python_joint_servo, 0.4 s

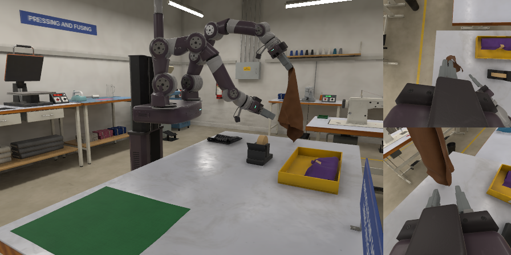R joints -14 -6 76 82 155 37 -167, 526 -17 1014, 77 45 -46, 51 -86 0, 40. L joints -17 18 7 75 -15 44 4, 600 65 1244, 61 0 -80, -27 -94 -21, 2. Torso joints 739. Base. Camera 594 -1331 1195, -33 93 -19, 94 33 0
right.servo_j([-0.239, -0.096, 1.322, 1.431, 2.702, 0.638, -2.919])
right.gripper.move(0.040)
left.servo_j([-0.298, 0.318, 0.130, 1.316, -0.259, 0.763, 0.077])
left.gripper.move(0.002)
torso.move(0.739)
base.move(0.000, 0.000, 0.000)

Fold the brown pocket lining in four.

right.servo_j([-0.293, -0.101, 1.337, 1.408, 2.821, 0.610, -2.974])
left.servo_j([-0.297, 0.318, 0.130, 1.316, -0.258, 0.762, 0.076])
left.gripper.move(0.000)
